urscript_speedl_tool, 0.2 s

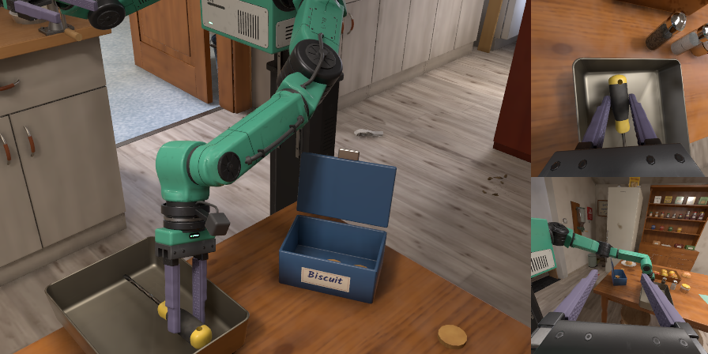R -349 293 1049, 86 10 -50, -50 0 -87, 80. L -115 620 607, 0 89 -46, -71 -32 -63, 33. Camera 663, 0 53 85, 100 0 0

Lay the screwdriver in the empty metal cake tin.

speedl(in_tool([0.000, 0.000, 0.000, 0.00, 0.00, 0.00]), a=5) # right
rq_move(0) # right
speedl(in_tool([-0.012, -0.015, 0.035, 0.00, 0.00, 0.00]), a=5) # left
rq_move(180) # left
